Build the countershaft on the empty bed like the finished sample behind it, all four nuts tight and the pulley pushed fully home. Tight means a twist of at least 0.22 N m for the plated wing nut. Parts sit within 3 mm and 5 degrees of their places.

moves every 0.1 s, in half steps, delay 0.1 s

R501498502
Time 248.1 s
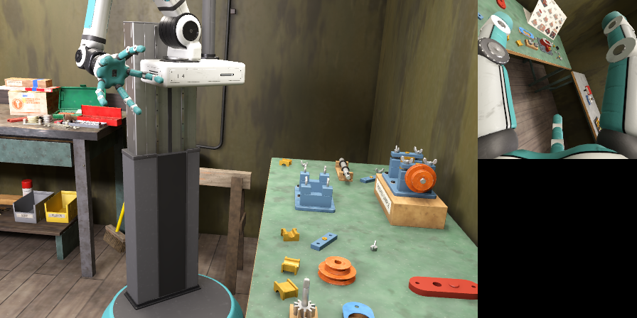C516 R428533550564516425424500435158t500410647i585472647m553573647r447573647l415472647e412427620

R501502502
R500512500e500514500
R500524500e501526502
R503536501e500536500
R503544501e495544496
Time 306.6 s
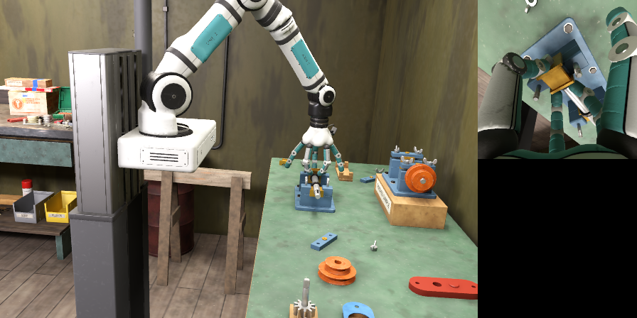C516 R568608608501600502489502401037t500470647i589471645m515520646r484520646l409470645e504472573

Rr498503500
Rm501501500
Rt500497500
Rt500501500i511496494m500501500r499502500l490497494
R499496498t500502500i513496492m501502500l487496492
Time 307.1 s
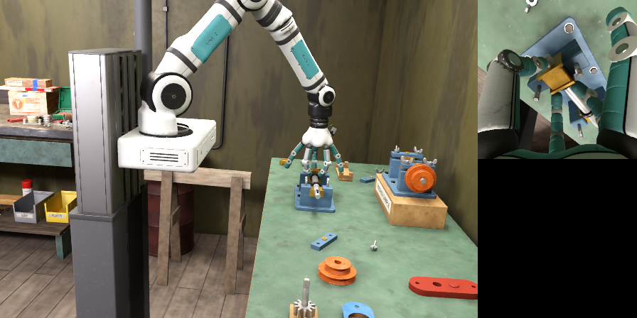C516 R568608608500600502489502401045t500466646i590471645m518523646r482523646l409470644e504472573

Ri513496492l487496492
R499496498i512496491r500501500l489497492
R497492499i509497493l492498493
R497482499t500499500i508497494m501502500r499502500l494498495
R496464501503498493500i505498496l496499496
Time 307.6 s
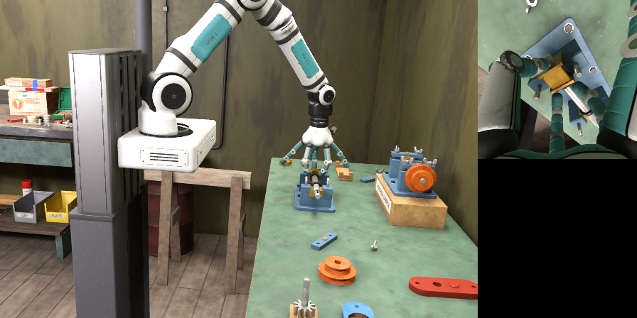C516 R568607608500600502489502401046t500468646i608465633m519525646r481525646l392465633e503472573

R494448506508492483500
R490446521514478470500i501500499
R486458538518462457500l496499496
R484476560514442448500l496498496
R484492570507434445500
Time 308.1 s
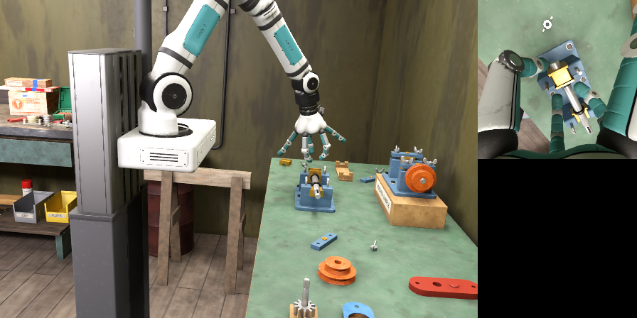C516 R567595615525595516514513402050t500467646i612463630m520527646r480527646l391465633e491463569

R487498549502452463500
R492498524501476483500l496499496
R496498512502488492500
R495500510500490493500
R496498512498488494500
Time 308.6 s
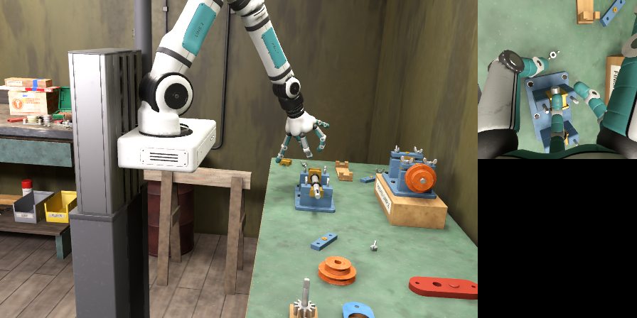C516 R565595626541587528547506412050t500467646i613463629m520527646r480527646l389464631e486461571

R496498512498488494500
R496498512500490493500
R493498512500488493500
R495498510499488491500
R498498511499490491500
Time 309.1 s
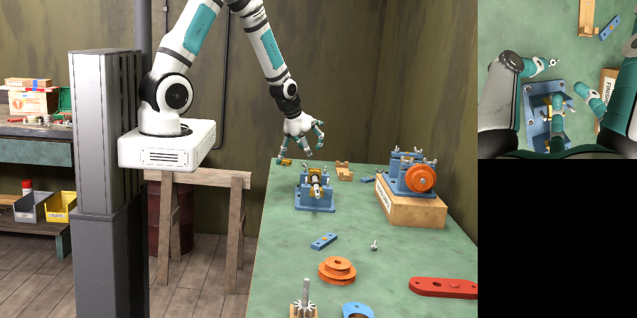C516 R564594630544584532558501418050t500467646i613463629m520527646r480527646l389464631e486461572

R498500511499490491500
R496498512497490492500
R495498510497490492500
R494498516498484489500
R489500545490460478500
